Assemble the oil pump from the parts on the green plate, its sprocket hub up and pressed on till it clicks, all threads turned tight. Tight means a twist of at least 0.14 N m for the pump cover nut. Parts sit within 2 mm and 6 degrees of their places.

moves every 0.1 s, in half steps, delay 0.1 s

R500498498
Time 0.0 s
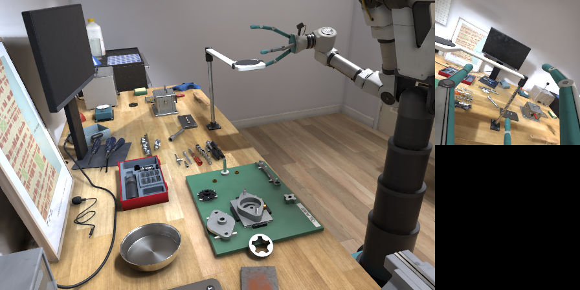C526 R535560603401507487487505599175t500404700i583548700m417548700e658595550

B500503500
B501511500
B501523500
B501535500
B502545500
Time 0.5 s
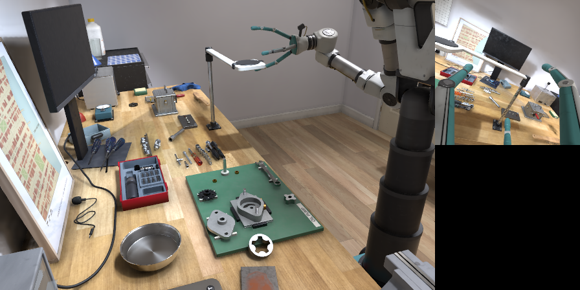C526 R536561598401507486487505599175t500404700i583548700m417548700e659595545

B503553500
B503559500
B503563500
B503566500
B503567500
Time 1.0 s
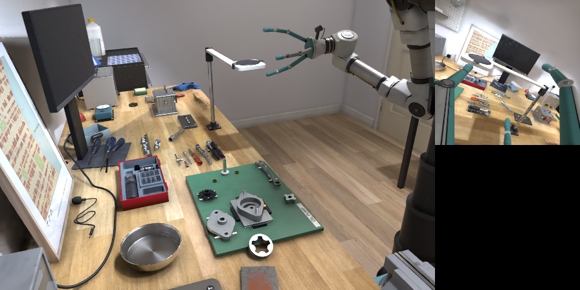C526 R545560567401507487487504599175t500404700i583548700m417548700e667595517

B503566500
R498500500 B503563500
B502558500
B502551500
B502543500
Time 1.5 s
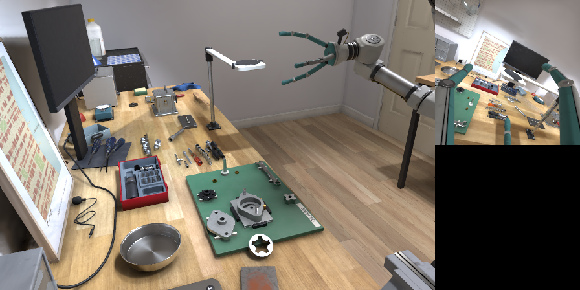C526 R555560534401507487487504599175t500404700i583548700m417548700e676595485

B502533500
B501522500
B500511500
hold
hold
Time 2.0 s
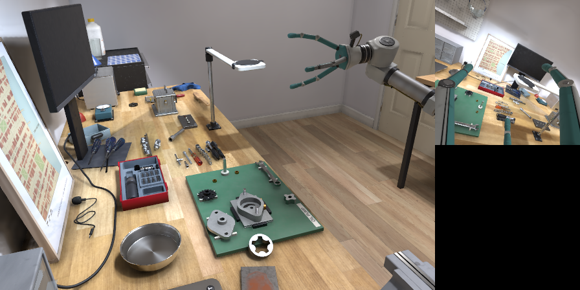C526 R558559522401507487487504599175t500404700i583548700m417548700e680595471

hold
hold
hold
hold
hold
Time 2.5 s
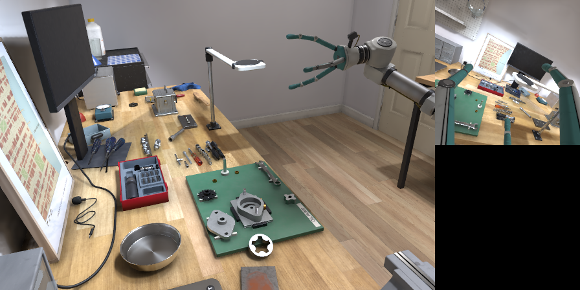C526 R558560523401507486487505599175t500404700i583548700m417548700e680595471

hold
hold
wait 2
R498496496498500500500
R491496493494498501500
R485492487490498501500
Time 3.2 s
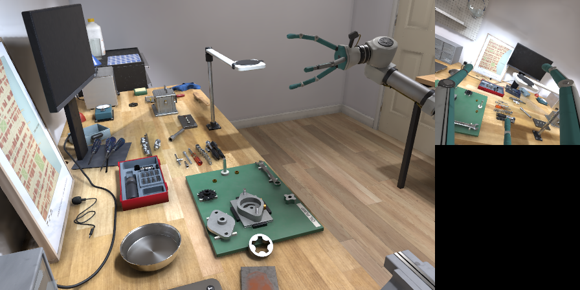C526 R558560523401507486487505599175t500404700i583548700m417548700e681595470

R476490482484496504500e491502515
R468486477478494504500e490500519
R461486472472492505500e486500523
R452484467464490504500e482502524
R445482457458488504500e479502526
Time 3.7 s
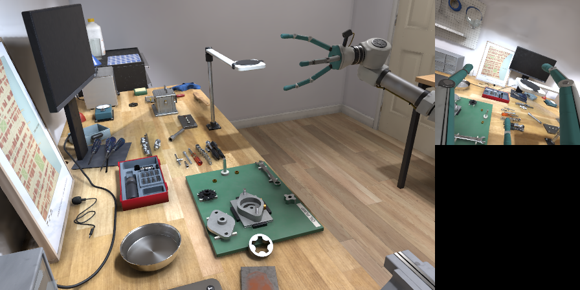C526 R552558519402502482482519597175t500404700i583548700m417548700e679595472

R441478450452486503500e475502531
R436480444448484501500e473502533
R431480437441480498500e470500537
R429482429435478494500e468500539
R426482421429476491500e466498540
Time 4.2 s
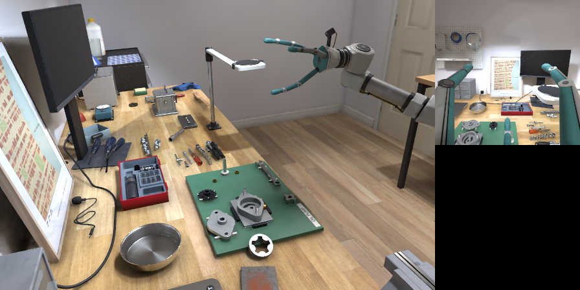C526 R539553507405492471472553580175t500404700i583548700m417548700e674595478

R425488413424474485500e464498542
R424492405422470482500e460496544
R423500397419468476500e458494546
R425510391416466468500e458492546
R430520382414466460500e458490546
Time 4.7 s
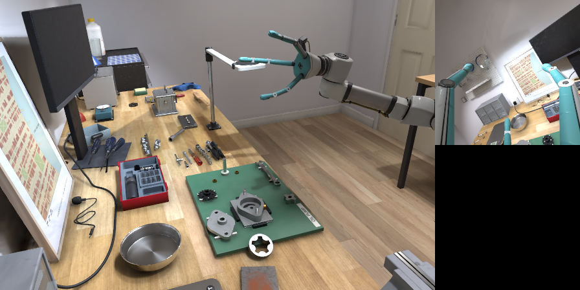C526 R523551487410483459469590531175t500404700i583548700m417548700e667595487

R435532374411466453500e458488546
R441544367410466445500e457486549
R448560362411466439500e457484551
R458578361413468430500e455482551
R470590358414470424500e455480553
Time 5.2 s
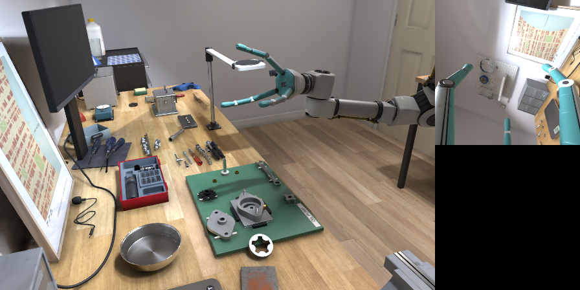C526 R509560460416484448506593464175t500404700i583548700m417548700e658592496

R480592359417472418500e451476553
R488582362419476418500
R493564370423480417500
R496538376426484419500
R496514384430488423500
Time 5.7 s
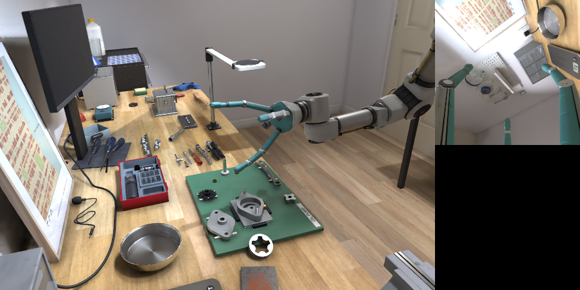C526 R505578430422497438557537426175t500404700i583548700m417548700e647589505

R495494394432490424500
R495480406434494426500
R496474418436498426500e398444544
R499476432440502426500e400436544
R501482448442506425500e404428546
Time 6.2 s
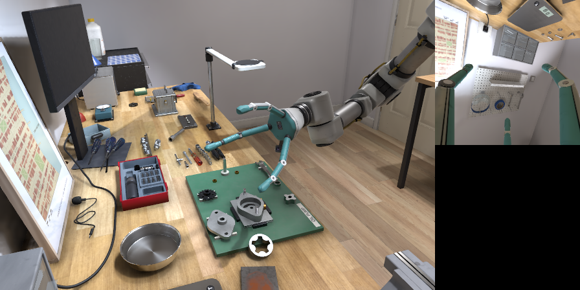C526 R504577409426506433561465429175t500404700i583548700m417548700e627580515

R502492464444512425500e414424541
R504502476448518425500e423424536
R503512488450524425500e431426531
R502522498450528425500e438430524
R501530506450534427500e444436520
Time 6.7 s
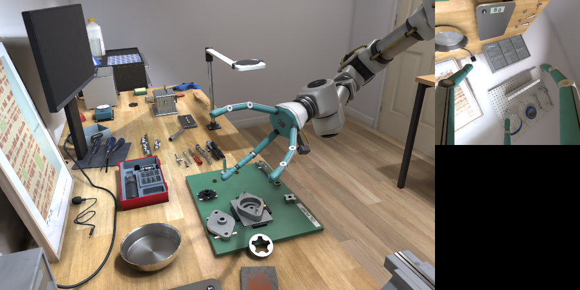C526 R503579403425521437520416449175t500404700i583548700m417548700e609565522

R499536514453540428500e449440515
R502540518455544430500e453446509
R502544520457546432500e456450506
R506546521457548436500e458454502
R507548525460550440500e462458500
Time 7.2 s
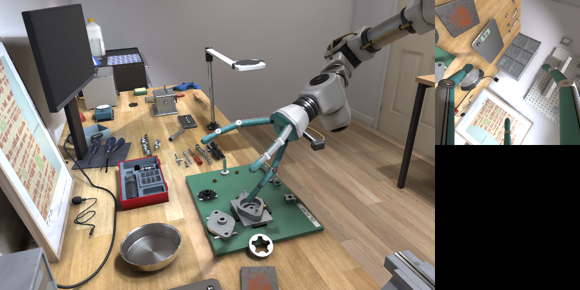C526 R503589407424540449462409484175t500404700i583548700m417548700e598554524

R509548529464552445500e466462499
R512546535469554449500e468462499
R516544539473554454500e470462499
R516540543476552460500e474462501
R519538544478550464500e478466500
